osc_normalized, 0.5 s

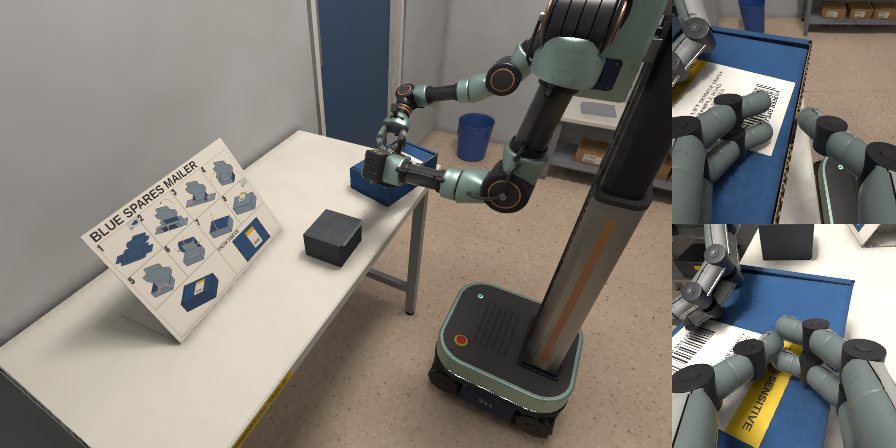R 516 22 96, -12 92 -37, 99 13 0, 0, tips 0 -9 144, 12 3 146, -12 -2 141. L 411 57 95, -5 -89 -46, -100 6 -2, 17, tips 0 18 146, 12 -17 146, -12 -15 145. Base. Camera 21 1043 750, 44 -63 -64, -85 -53 -6

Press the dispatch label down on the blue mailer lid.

[-0.003, -0.001, 0.002, 0.000, 0.000, 0.000, 1.00, 0.000, 0.000, 0.000, 0.000, 0.000, 0.000, 0.000, 0.007, 0.001, 0.096, -0.030, -0.001, 0.000, 0.000, 0.000, 0.70, 0.000, 0.000, 0.000, 0.000, 0.000, 0.000, 0.000, -0.015, 0.014, 0.000, 0.000, 0.000]
